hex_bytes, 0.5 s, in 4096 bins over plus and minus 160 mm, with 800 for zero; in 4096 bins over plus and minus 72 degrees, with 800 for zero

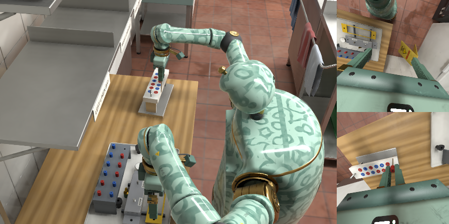R -15 997 1367, -1 100 0, -21 -1 -98, 12. L -18 869 646, 0 100 0, -11 0 -99, 110. Base. Camera 1221, 1 66 75, 100 -2 0

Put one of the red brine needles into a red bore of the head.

7133717F380D80E7FFEB9800800800800800800000800800800
